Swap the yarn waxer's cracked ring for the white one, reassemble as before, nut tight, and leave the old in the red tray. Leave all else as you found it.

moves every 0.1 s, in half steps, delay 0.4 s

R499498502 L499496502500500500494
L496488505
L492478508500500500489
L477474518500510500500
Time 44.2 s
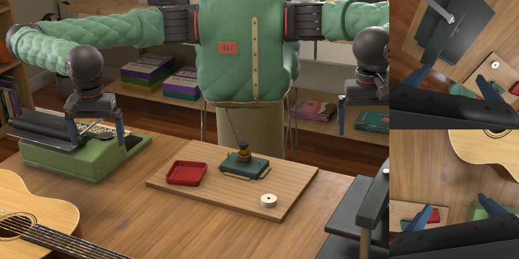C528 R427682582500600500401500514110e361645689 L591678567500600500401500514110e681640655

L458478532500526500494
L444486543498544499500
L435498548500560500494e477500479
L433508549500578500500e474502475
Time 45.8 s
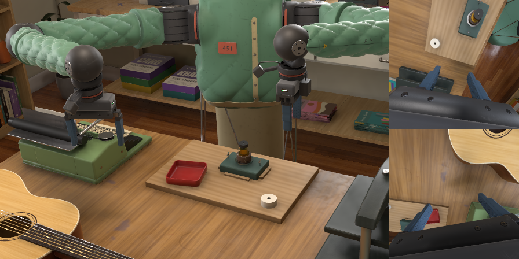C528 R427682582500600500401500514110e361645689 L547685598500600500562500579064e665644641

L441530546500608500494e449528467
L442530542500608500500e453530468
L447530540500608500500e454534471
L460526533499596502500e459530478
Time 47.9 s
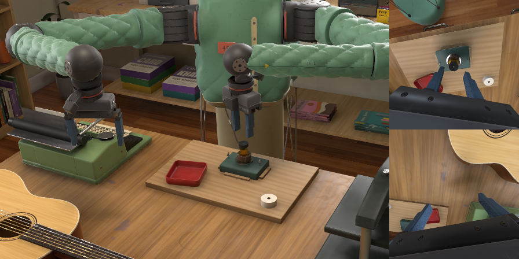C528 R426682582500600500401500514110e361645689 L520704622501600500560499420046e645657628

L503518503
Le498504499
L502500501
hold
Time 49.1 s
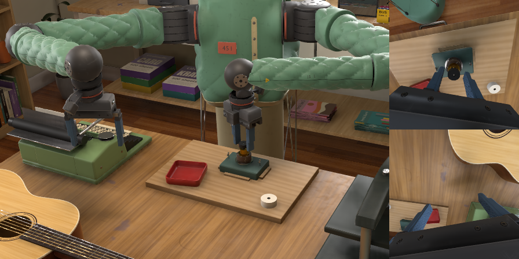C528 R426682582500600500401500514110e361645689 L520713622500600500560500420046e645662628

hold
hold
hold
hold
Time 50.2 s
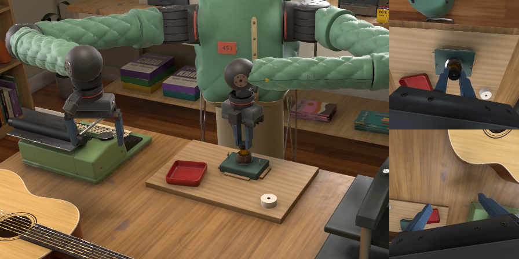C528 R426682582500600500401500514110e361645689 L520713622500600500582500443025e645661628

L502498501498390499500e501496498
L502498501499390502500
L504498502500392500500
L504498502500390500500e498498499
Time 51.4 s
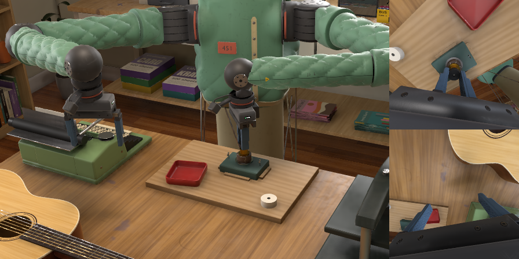C528 R426682582500600500401500514110e361645689 L520713622500600500469500595025e646657628

L504498502500392500500
L504498502500392500500e496498498
L503498503500388500500
L503498503500392500500e496494498
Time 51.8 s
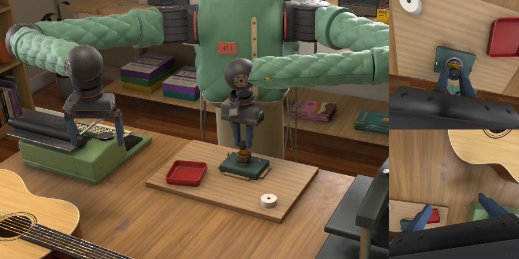C528 R426682582500600500401500514110e361645689 L520713622500600500405500532025e646655628

L501498503500390500500
L501498503500392500500
L502498501500400500511e496496498
L502498501500434500500
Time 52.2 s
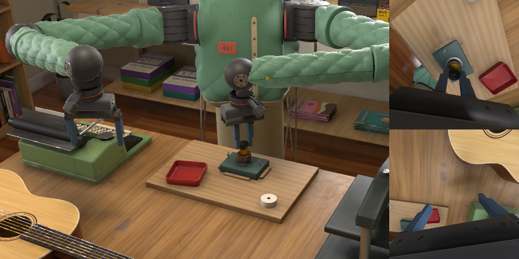C528 R426682582500600500401500514110e361645689 L520713622500600500408500462025e646654629

hold
hold
L503496503500508500500
L503496503500546500500
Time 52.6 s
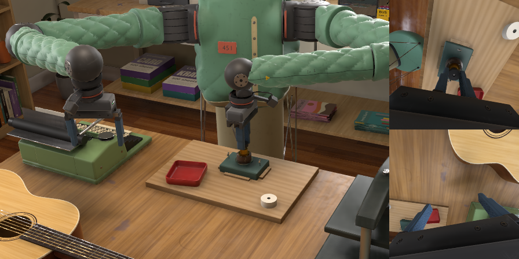C528 R427682582500600500401500514110e361645689 L520713622500600500469500405025e645651629

L501496503500588500500e495514496
L502498501500608500500
L502498501500612500500e497516497
L502500501500612500500
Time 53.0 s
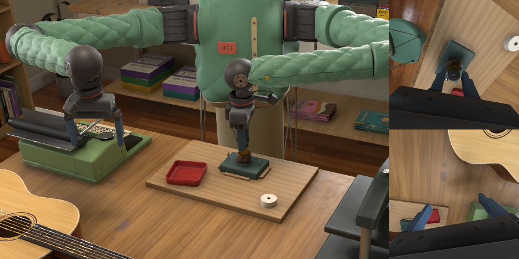C528 R426682582500600500401500514110e361645689 L520713622500600500466500406036e645652629

L501496503500612500500e497514497
L501496503500612500500
L502496501500612500500e499510497
L502500501500612500500
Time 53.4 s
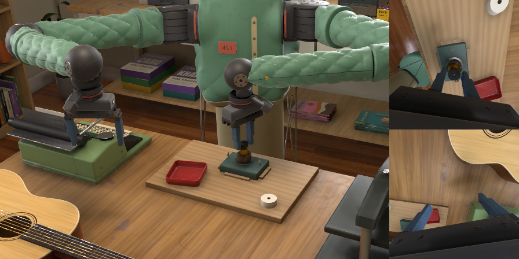C528 R426682582500600500401500514110e361645689 L520713622500600500414500448036e645653629

L501498503500612500500
L503498503500612500500e493516497
L504498502500610500500
L502496501500610500500e493512497
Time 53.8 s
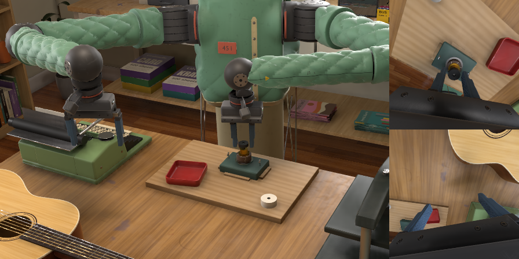C528 R426682582500600500401500514110e361645689 L520713622500600500408500539036e646655628

L502496501500612500500
L501498503500612500500e497514497
L501498503500612500500
L501498503500610500500e493508497
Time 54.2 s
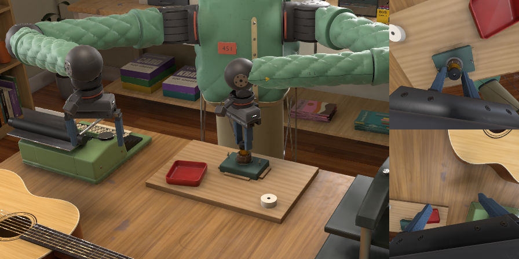C528 R426682582500600500401500514110e361645689 L520713622500600500458500591036e646657628

L502500501500610500500
L502496501500612500500
L504496502500610500500e499514497
L503498503499608502500
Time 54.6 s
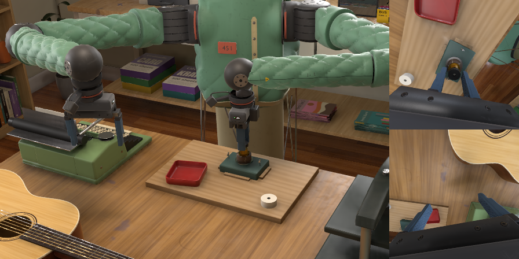C528 R426682582500600500401500514110e361645689 L520713622500600500549500587036e645659628

L501498503499610502500e496508498
L502500501500612500500
L502496501500610500500
L502496501500610500500e495508498
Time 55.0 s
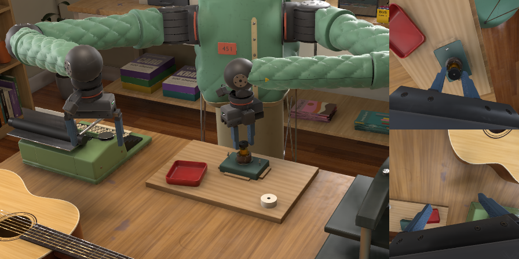C528 R426682582500600500401500514110e361645689 L520713622501600500595499532036e645660628

L501498503500604500500
L501496503500566500500
hold
hold
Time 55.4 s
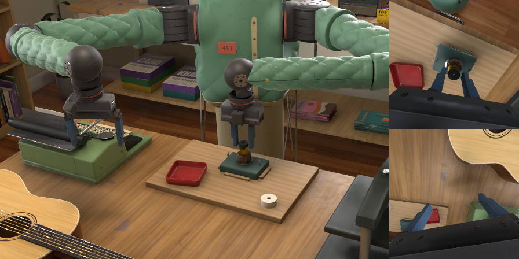C528 R426682582500600500401500514110e361645689 L520713622500600500587500452036e645662628

L502498501499500502464
hold
hold
hold
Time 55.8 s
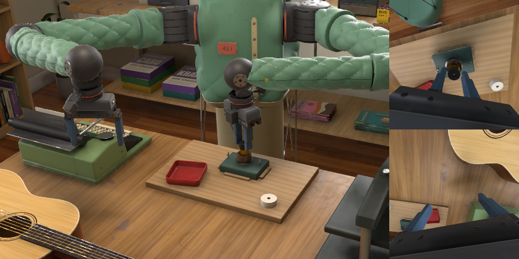C528 R426682582500600500401500514110e361645689 L520713622501600500554500416036e645662628

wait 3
L504498502500454500500
L504498502500408500500e496500498
L502498501500388500500
L502498501500390500500e495498498
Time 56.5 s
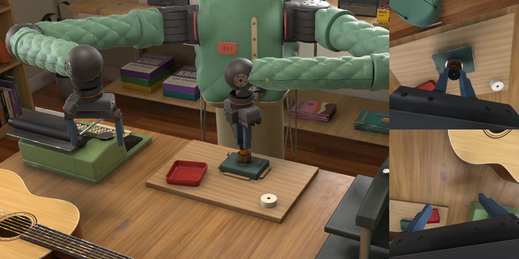C528 R426682582500600500401500514110e362645689 L520713622500600500554500416025e645662628

L502498501500388500500
L502498501500390500500
L504498502500388500500e498500499
L502498501498390499500
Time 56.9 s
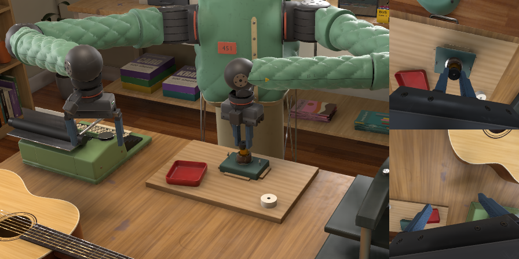C528 R426682582500600500401500514110e361645689 L520713622500600500594500465025e645661628

L502498501498390499500e495496498
L502498501499392502500
L502498501499388502500e500496500
L502498501500390500500
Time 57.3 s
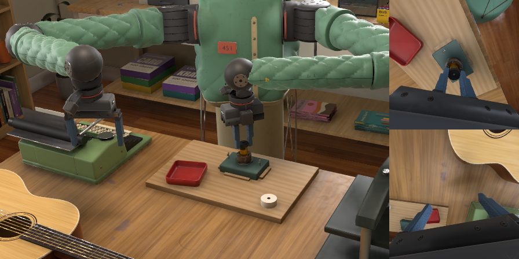C528 R426682582500600500401500514110e361645689 L520713622500600500593500536025e645660628

L502498501500392500500
L502498501498388499500e495496498
L502498501498386499500
L502498501498390499500
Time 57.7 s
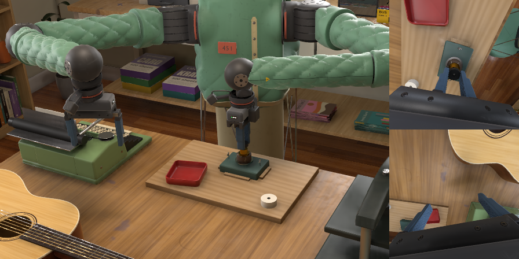C528 R426682582500600500401500514110e361645689 L520713622500600500535500594025e646658628

L502498501498390499500e495498498
L502498501498388499500
L502498501500390500500e496496498
L502498501500390500500
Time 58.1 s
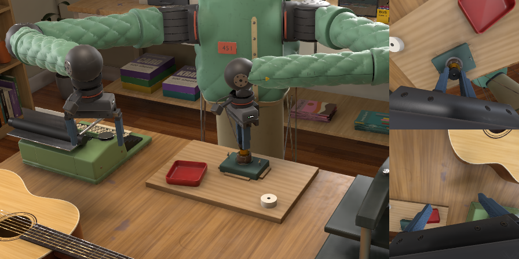C528 R426682582500600500401500514110e361645689 L520713622500600500446500584025e646657628

L502498501498392499500
L502498501500390500500e496496498
L502498501500390500500
L502498501500390500500
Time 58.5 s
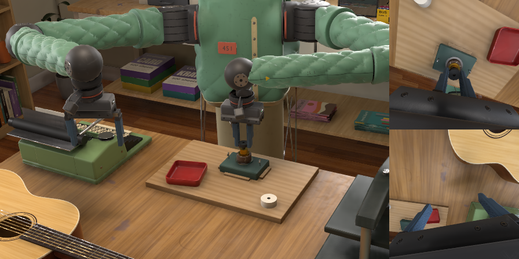C528 R426682582500600500401500514110e361645689 L520713622500600500401500516025e646655628

L502498501500388500500e496494498
L502498501500396500511
L504498502500434500500
hold
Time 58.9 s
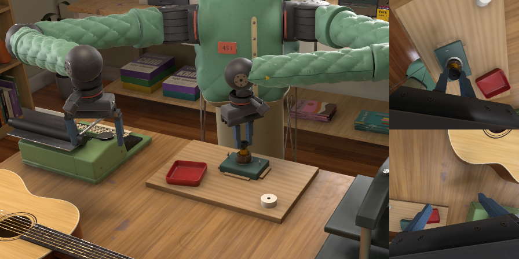C528 R426682582500600500401500514110e361645689 L520713622500600500421500439025e646653629

hold
L501496503500508500500
L501496503500546500500
L501498503500588500500e497512497
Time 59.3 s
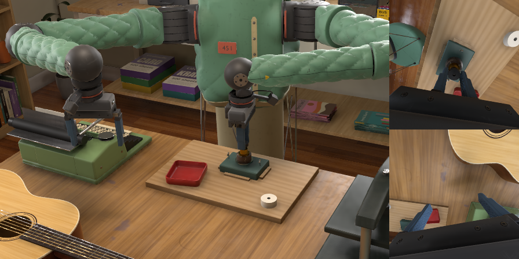C528 R426682582500600500401500514110e361645689 L520713622500600500469500405036e646651629

L502498501500608500500
L502498501500612500500
L502498501500612500500e497516497
L502496501500612500500
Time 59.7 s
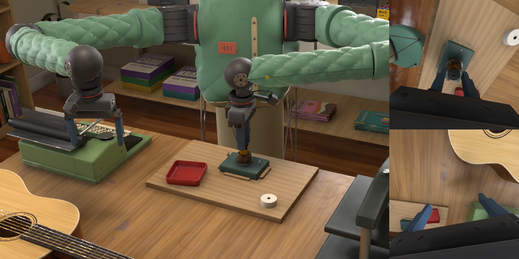C528 R426682582500600500401500514110e361645689 L520713622500600500448500414036e646652629

L501496503500612500500
L501498503500612500500e497514497
L504498502500612500500
L504498502500610500500
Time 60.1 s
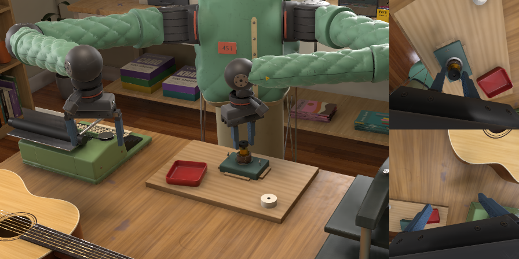C528 R426682582500600500401500514110e361645689 L520713622500600500402500481036e646654628

L501498503500612500500e497514497
L501498503500612500500
L502496501498612499500e493508497
L502498501500610500500
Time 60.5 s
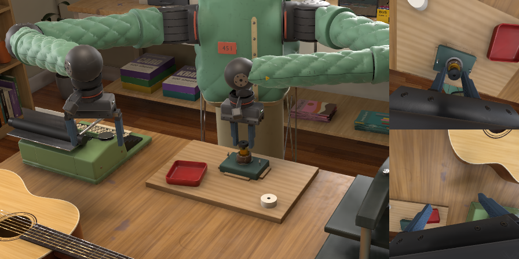C528 R426682582500600500401500514110e361645689 L520713622500600500420500560036e646657628

L501496503500612500500
L501498503500612500500e497514497
L502498501500610500500
L502498501500610500500e495508498
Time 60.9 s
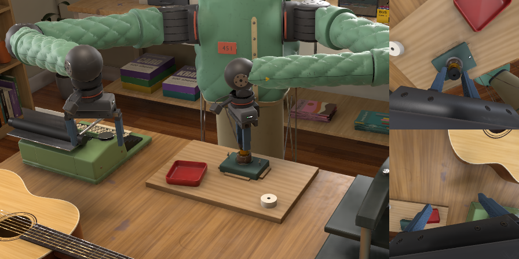C528 R426682582500600500401500514110e361645689 L520713622500600500491500600036e646658628

L503498503500610500500
L501496503500610500500
L502496501500612500500e499510497
L502498501500610500500
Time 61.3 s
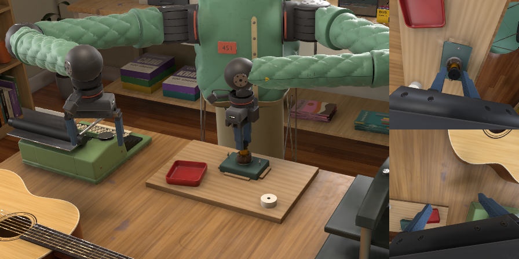C528 R426682582500600500401500514110e361645689 L520713622500600500561500580036e645659628

L501498503500612500500
L501500503500610500500e499514497
L502498501499612502500
L504496502499604502500
